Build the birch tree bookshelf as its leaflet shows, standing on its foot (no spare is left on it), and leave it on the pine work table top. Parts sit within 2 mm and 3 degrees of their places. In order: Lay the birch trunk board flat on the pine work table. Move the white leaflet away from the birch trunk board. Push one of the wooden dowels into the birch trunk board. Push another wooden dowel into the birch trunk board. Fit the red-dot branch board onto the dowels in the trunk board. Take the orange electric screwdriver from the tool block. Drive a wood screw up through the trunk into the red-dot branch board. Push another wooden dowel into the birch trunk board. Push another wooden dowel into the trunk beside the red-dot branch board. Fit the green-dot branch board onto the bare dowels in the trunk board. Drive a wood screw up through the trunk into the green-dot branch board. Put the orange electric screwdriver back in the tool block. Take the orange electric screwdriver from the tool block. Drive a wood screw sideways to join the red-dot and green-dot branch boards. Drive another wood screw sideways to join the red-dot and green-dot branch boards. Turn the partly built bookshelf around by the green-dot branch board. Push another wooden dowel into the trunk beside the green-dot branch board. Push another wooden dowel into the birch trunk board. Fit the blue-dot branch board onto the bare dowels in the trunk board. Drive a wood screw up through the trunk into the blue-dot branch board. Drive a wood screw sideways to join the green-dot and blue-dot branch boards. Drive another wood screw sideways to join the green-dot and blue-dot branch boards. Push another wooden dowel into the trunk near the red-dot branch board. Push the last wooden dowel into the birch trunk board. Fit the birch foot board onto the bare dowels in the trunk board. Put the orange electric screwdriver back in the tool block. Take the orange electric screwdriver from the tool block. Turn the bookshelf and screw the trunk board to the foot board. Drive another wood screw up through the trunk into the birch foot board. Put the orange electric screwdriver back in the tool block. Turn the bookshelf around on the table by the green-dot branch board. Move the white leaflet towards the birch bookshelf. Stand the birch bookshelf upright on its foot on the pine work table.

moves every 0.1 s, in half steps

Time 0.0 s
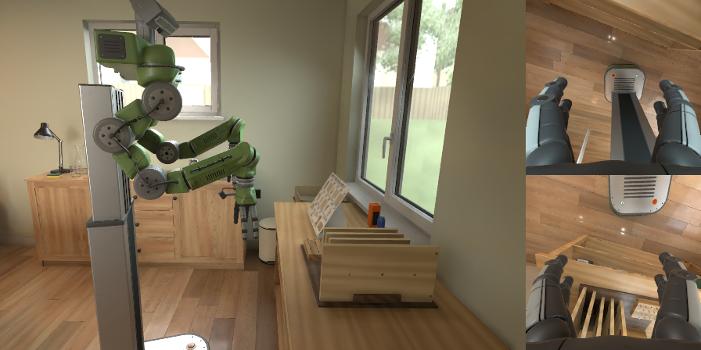C512 R487602499500600500472500596126t518426647i518574647m482574647r482426647e414558480 L471582582500600500527500404126t518574647i518426647m482426647r482574647e400547578

R498500500 L498500500
R500500498
R504498496498498498500
R512498490494496494500
R520498482492494490500
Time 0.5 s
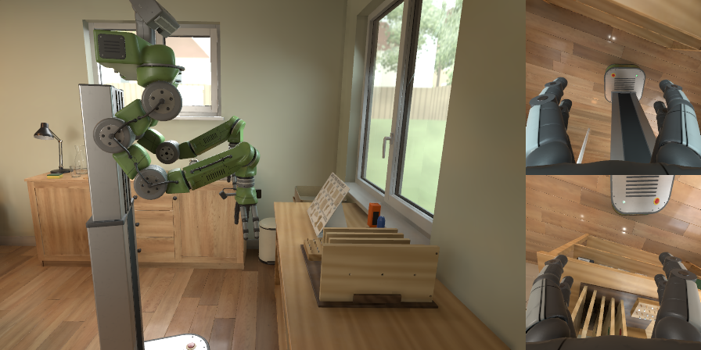C512 R488602498502600498471502596126t518426647i518574647m482574647r482426647e415558480 L471582582500600500527500404126t518574647i518426647m482426647r482574647e400547578

R528496474488492488500
R536494466484488484500
R546490460480486482500
R554484452476484478500
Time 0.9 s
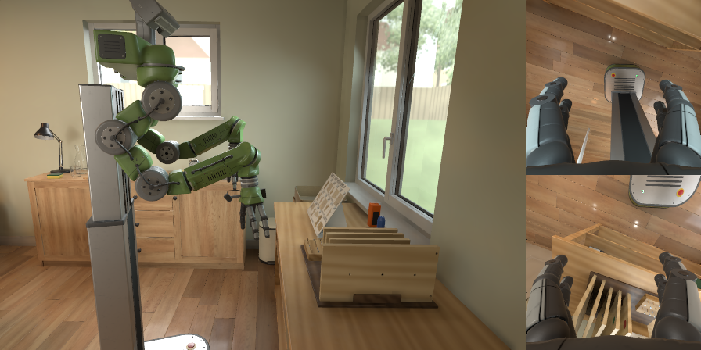C512 R496601491513598488464516592126t518426647i518574647m482574647r482426647e416559480 L471582582500600500527500404126t518574647i518426647m482426647r482574647e400547578

R562478446470482476500
R568470444466480474500
R574458440462478472500e510504502
R580446438456474470500e510502502
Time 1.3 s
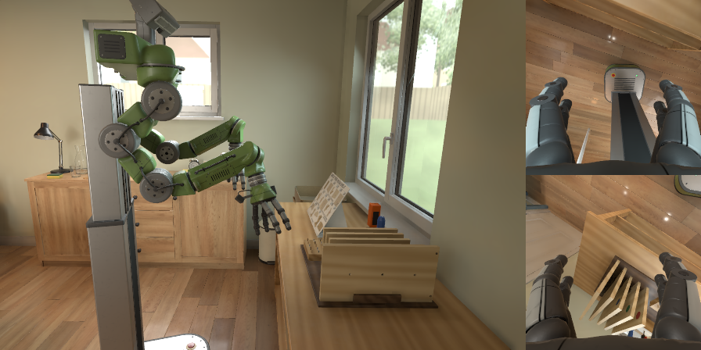C512 R511595479533589470457543580126t518426647i518574647m482574647r482426647e419561481 L471582582500600500527500404126t518574647i518426647m482426647r482574647e400547578

R584434436452472470500
R586420438446472468500
R584404442442472468500
R582390450436472468500
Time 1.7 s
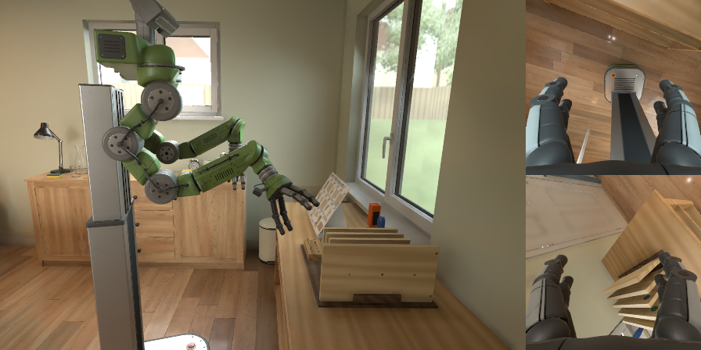C512 R530578465558565450456576548126t518426647i518574647m482574647r482426647e423562482 L471582582500600500527500404126t518574647i518426647m482426647r482574647e400547578

R580376460432472470500
R574364472426472470500
R566356486422472472500
R558352504418474474500
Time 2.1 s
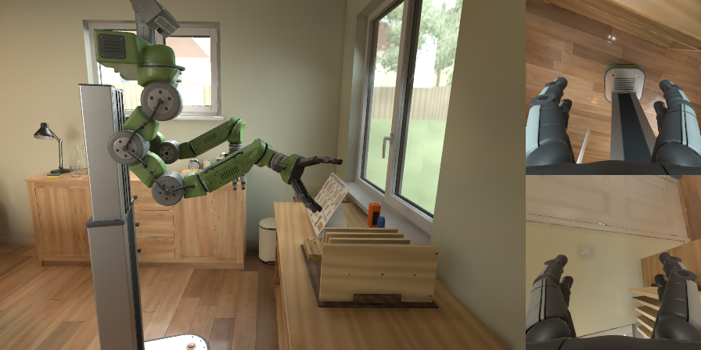C512 R547549459578522441469595495126t518426647i518574647m482574647r482426647e428564483 L471582582500600500527500404126t518574647i518426647m482426647r482574647e400547578

R550350522412476476500 L498498500
R542352540408478476500
R534358558406480478500
R526370576404482480500e530512502
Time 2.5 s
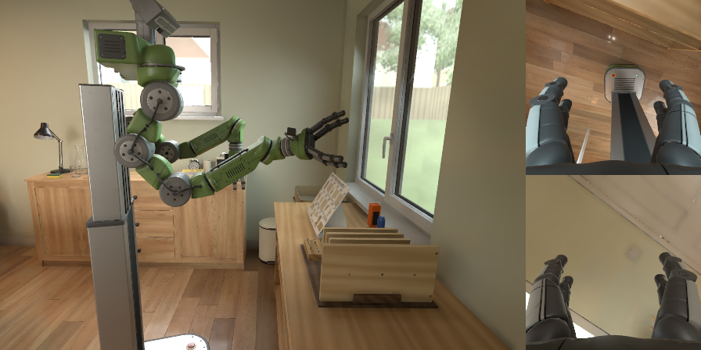C512 R556521465586480452486580441126t518426647i518574647m482574647r482426647e433564484 L472582582500600500527500404126t518574647i518426647m482426647r482574647e400547578

R518386590402484482500e530514502
R512406602400486482500e530512500
R508428610398488484500e530506500
R506454616398490486500
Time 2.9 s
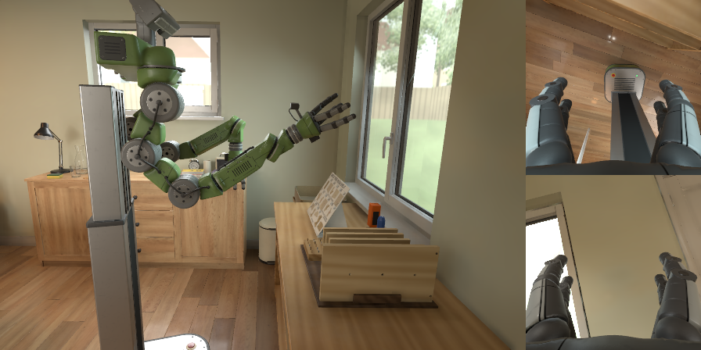C512 R561497488583445494501514401126t518426647i518574647m482574647r482426647e440566484 L472582582500600500528500404126t518574647i518426647m482426647r482574647e400548578

R506478616398490488500
R508502610398492490500e532500498
R508524600398494490500e534496498
R508542590398496490500e536498498
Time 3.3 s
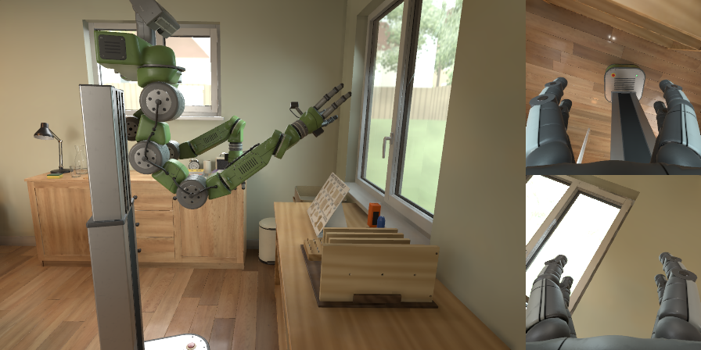C512 R563496513578450537503444417126t518426647i518574647m482574647r482426647e447566484 L472582582500600500527500404126t518574647i518426647m482426647r482574647e400548578

R510558574400496492500e538498496
R512566554402498494500e538492496
R512572534402500494500e538490496
R512572516404500492500e540490496
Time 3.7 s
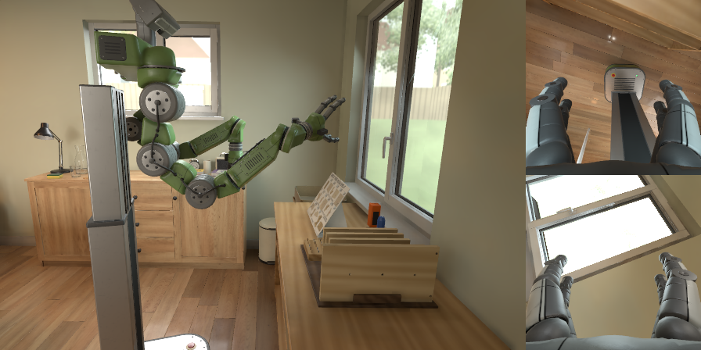C512 R565511526576482562498403474126t518426647i518574647m482574647r482426647e454566484 L472582582500600500527500404126t518574647i518426647m482426647r482574647e400548578

R514568496406500492500e540488496
R514560478408500492500e540484496
R512552464412500492500e540482496
R510542452416502494500e538482496
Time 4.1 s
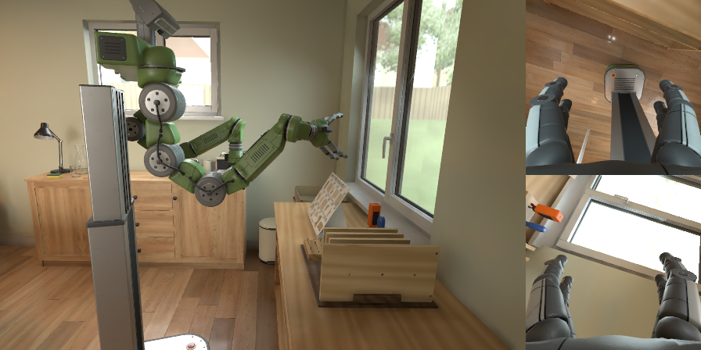C512 R569526522576518562490408539126t518426647i518574647m482574647r482426647e462563483 L472582582500600500527500404126t518574647i518426647m482426647r482574647e400548578

R508534440420502496500e536482496
R506524434424502496500e536482496
R504518430430502498500e532482496
R500510430436504502500e530482498
